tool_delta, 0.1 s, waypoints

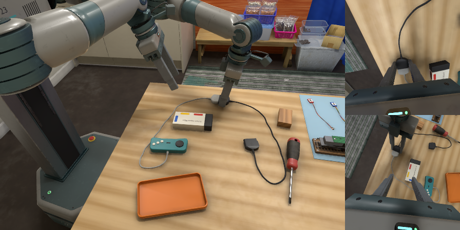R -32 417 627, 36 93 -2, -5 0 -100, 66. L 141 547 667, -18 98 6, -31 0 -95, 42. Camera 563, -6 67 74, 100 9 0

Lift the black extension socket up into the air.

R500501500 L497500499500500500486
